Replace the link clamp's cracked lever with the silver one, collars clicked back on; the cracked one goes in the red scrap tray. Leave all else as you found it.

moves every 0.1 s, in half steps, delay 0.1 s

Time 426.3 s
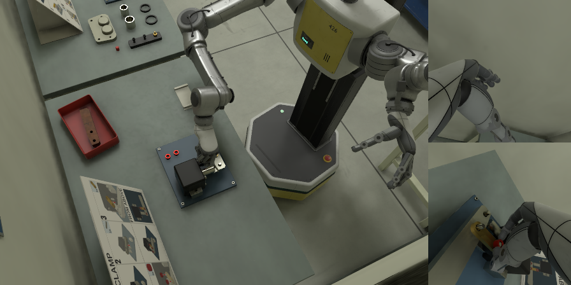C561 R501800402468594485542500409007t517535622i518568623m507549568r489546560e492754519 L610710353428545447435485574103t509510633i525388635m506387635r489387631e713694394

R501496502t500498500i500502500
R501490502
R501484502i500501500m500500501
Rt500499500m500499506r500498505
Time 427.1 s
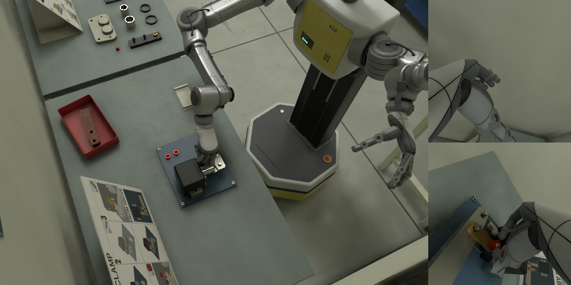C561 R501798402468594485542500409010t517532622i518570623m507548574r489545566e491753518 L610710353428545447435485574103t509510633i525388635m506387635r489387631e713694394

Rt501504500
Rt500504500i500496500
Rt501504500i501496500
Rt501504500i501496500
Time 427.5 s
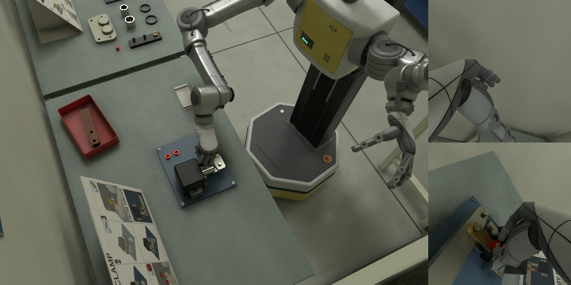C561 R501798402468594485542500409003t517537622i518566623m507546580r489544571e492753518 L610710353428545447435485574103t509510633i525388635m506387635r489387631e713694394

Rt500504498i500496498
Rt501514494i502487493m500500497r500500497
Rt502521490i504480488
Rt502522490m500500496r500500497
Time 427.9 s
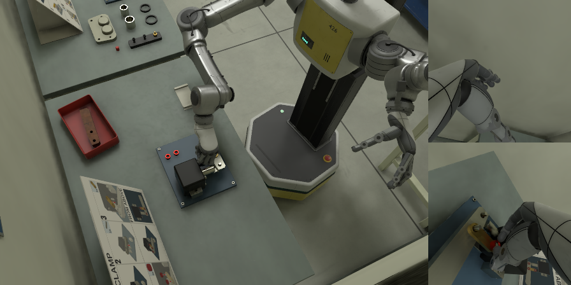C561 R501798402468594485542500409002t518537622i519565623m507547580r489544571e492753518 L610710353428545447435485574103t509510633i525388635m506387635r489387631e713694394

R501502502t502523490i504479488m500500497r500500497
R501508502t503524489i505478487m500500497r500500497
R501516502t503525489m500500497r500500497
R501522502t503526488i504477486m500500497r500501497
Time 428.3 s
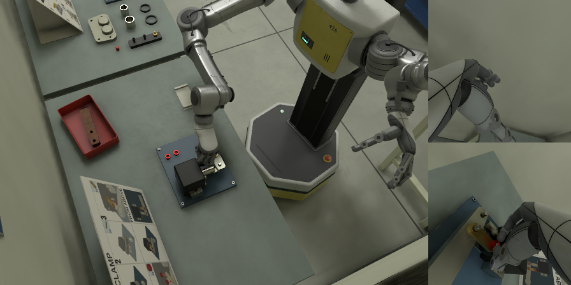C561 R501798402468593485542499409002t517537622i519564623m507547574r489544566e492753518 L610710354428545447435485574103t509510633i525388635m506387635r489387631e713694394

R499524503t503527488m500500497r500501497
Rt503527488i505476486m500500497r500501497
R499520504t503527488m500500497r500501497
R501510502t503527488m500501497
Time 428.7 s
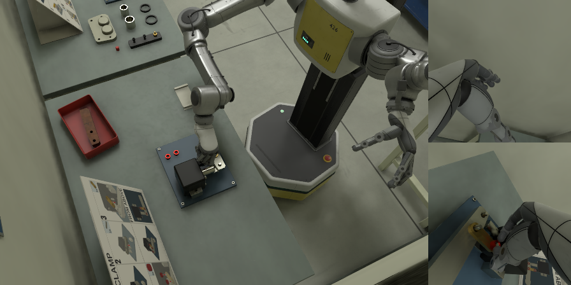C561 R501799402468593484542499409003t517537622i519564623m507547571r489545563e492754518 L611710354428545447435485574103t509510633i525388635m506387635r489387631e713694393

R501502502t503527488r500501499
R499494503t503527488m500501499r500501499
R499490503t503527488m500501499
Rt503527487i505476485
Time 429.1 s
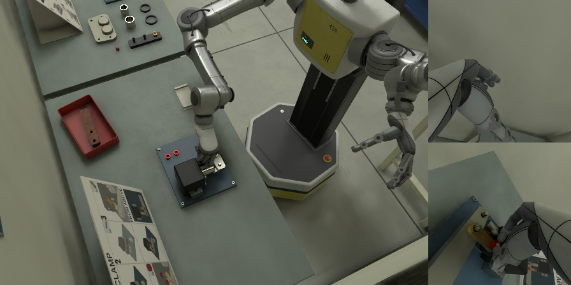C561 R501798402468594485542500409003t517537623i519564623m507548568r489546560e492753518 L610710353428545447435485574103t509510633i525388635m506387635r489387631e713694394

R501492502t503527487
Rt503527486
Rt503527486
Rt501514494i502487493
Rt500499500i500499500
R501494502i500501500
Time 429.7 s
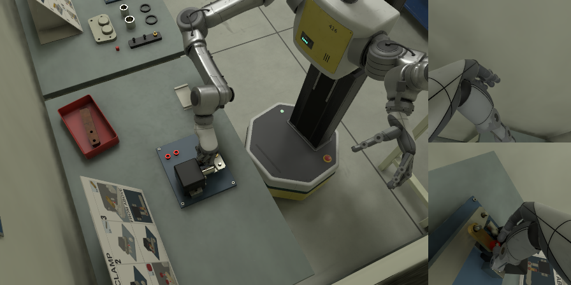C561 R501798402468594485542500409003t517537623i519564624m507549567r489546560e492753518 L610710353428545447435485574103t509510633i525388635m506387635r489387631e713694394

Rt500499500
R499488504t500499500i500502500
R496472506t499496500i499504500m500499505r500498504
R476466517t499493499i499507500m500499506r500499506
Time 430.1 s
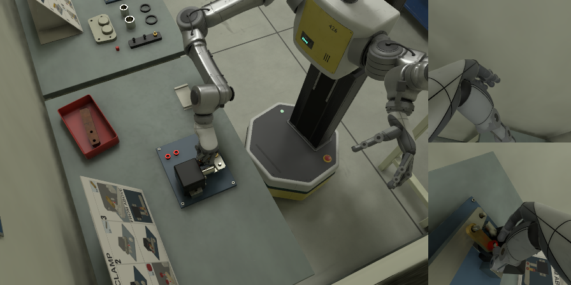C561 R501796402468594485542500409005t517536623i519566624m507549568r489546560e491752518 L610710353428545447435485574103t509510633i525388635m506387635r489387631e713694394

R446474533t499492499i499508500m500500506r500499506
R419490549m500500507r500499506
R407504557i500502500r500499505
R416528552m499499505r500499504
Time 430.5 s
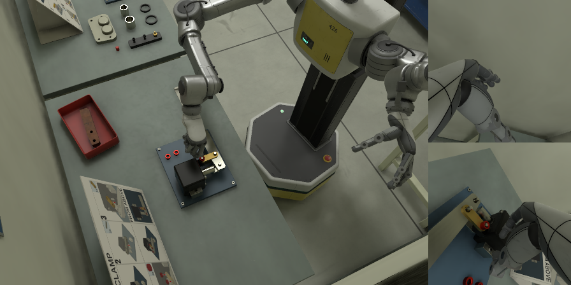C561 R488793409468594485542500409016t516528622i517574624m507548577r489544568e488748525 L610710353428545447435485574103t509510633i525388635m506387635r489387631e713694394

R439552538
R463564523
R484554510
R497536505
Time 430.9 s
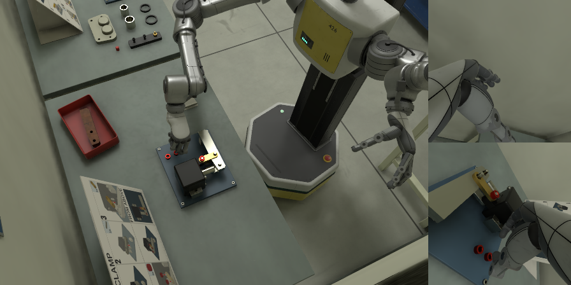C561 R477803415468594485542500409016t516528622i518574624m506547580r489544571e487751532 L610710353428545447435485574103t509510633i525388635m506387635r489387631e713694394

hold
R501502504
hold
hold
R501512504
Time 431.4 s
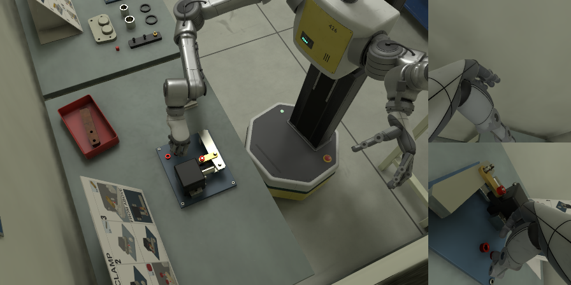C561 R477806415468594485542500409016t516528622i518574624m506547580r489544571e488754532 L610710354428545447435485574103t509510633i525388635m506387635r489387631e713694394

R499528504
R499534504
R499530504
R501524502
